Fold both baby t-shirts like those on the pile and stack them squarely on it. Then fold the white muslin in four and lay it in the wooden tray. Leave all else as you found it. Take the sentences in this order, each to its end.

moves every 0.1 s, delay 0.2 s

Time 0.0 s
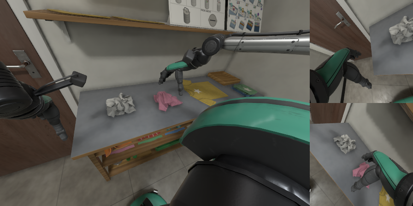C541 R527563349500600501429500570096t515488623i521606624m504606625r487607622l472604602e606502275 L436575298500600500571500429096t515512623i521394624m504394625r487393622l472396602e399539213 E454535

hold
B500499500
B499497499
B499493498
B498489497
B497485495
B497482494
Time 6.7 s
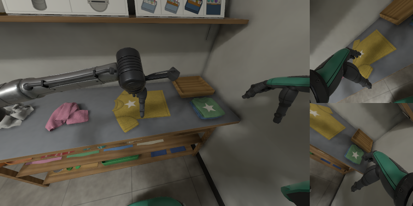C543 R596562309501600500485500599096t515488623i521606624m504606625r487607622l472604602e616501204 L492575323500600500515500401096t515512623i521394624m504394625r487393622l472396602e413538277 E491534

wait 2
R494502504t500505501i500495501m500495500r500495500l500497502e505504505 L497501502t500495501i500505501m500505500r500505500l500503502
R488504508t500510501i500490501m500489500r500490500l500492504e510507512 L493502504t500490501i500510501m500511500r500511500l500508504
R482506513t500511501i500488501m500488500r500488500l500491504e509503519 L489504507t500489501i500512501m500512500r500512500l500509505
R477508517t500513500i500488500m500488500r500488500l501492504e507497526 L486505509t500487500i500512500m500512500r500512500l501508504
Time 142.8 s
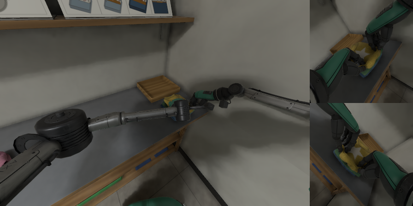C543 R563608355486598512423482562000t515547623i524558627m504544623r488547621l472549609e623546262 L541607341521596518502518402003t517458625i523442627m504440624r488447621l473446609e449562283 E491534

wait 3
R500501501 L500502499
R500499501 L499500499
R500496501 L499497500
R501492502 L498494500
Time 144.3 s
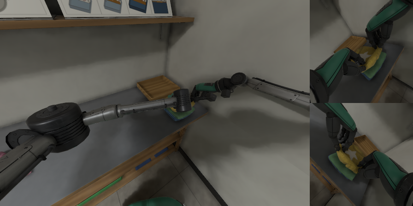C543 R562596358487599510424484563000t515547623i523559627m505544623r488547621l472549609e622544264 L539596342520596517503517401003t517458625i524442627m504440624r488448620l473446609e447556284 E491534

R494478512 L491478511
R494479512499500499500 L491478511499500501500
R494479512499500499500 L491479512
R494479512 L492479511498500500500
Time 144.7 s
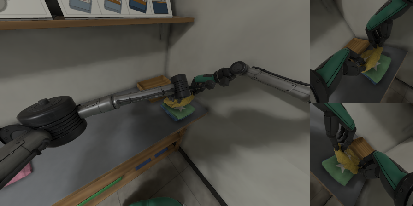C543 R559587363488599509424485564000t515547623i523559627m505544623r488547621l472549609e619543269 L535587347519597515503515401003t517458625i524442627m504440624r488448620l473446609e446552285 E491534

R495480511500500499500 L492481510e499486503
R495481510499500498500 L493481510499500501500e499487502
R495481510e491492512 L493481510499500501500e502489502
R494481511 L493481510
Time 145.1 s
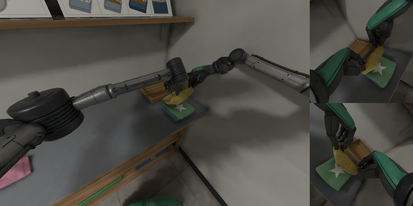C543 R557578368490599508424488564000t515547623i523559627m505544623r488547621l472549609e616542275 L532578352518597513503513401003t517458625i524442627m504440624r488448620l473446609e445547286 E491534

R495481510500500499500 L492481510499500500500
R495482510499500498500 L492482510498500501500
R494482510 L492482510
R495483510499500499500 L493483510499500500500
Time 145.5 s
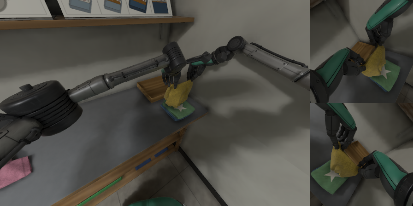C543 R554570372492599506424489564000t515547623i523559627m505544623r488547621l472549609e611539280 L529570356518598511503511401003t517458625i524442627m504440624r488448620l473446609e446543286 E491534

R496484509 L494485509499500500500e502488501
R496487508500500499500 L495487507e502486501
R498491506 L496490505499500501500e501487500
R499494504500501499500 L497493504e501490500
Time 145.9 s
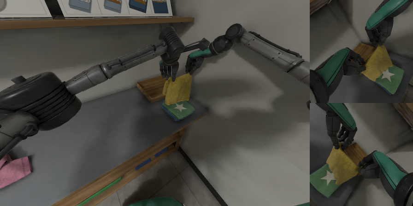C543 R552563376492600505424491564000t515547623i523559627m505544623r488547621l472549609e606536285 L527564360517598510503509400003t517458625i524442627m504440624r488448620l473446609e447538287 E491534

R500497502 Le500494500
L498499500500499500500
hold
hold
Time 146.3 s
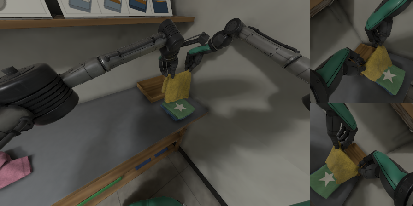C543 R551561377493600505424492565000t515547623i523559627m505544623r488547621l472549609e605535286 L526562361517598509503508400003t517458625i524442627m504440624r488448620l473446609e447535286 E491534

hold
hold
hold
hold
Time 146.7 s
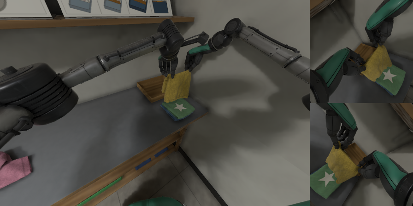C543 R551561377493600505424492565000t515547623i523559627m505544623r488547621l472549609e605535286 L526562361517598509503509400003t517458625i524442627m504440624r488448620l473446609e447535287 E491534

hold
hold
hold
hold
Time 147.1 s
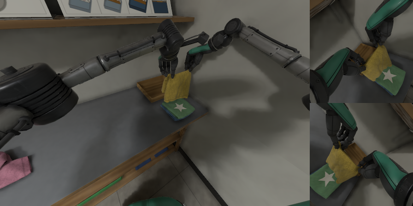C543 R551561377493600505424492565000t515547623i523559627m505544623r488547621l472549609e605535286 L526562361517598509503509400003t517458625i524442627m504440624r488448620l473446609e447535287 E491534

hold
hold
hold
hold
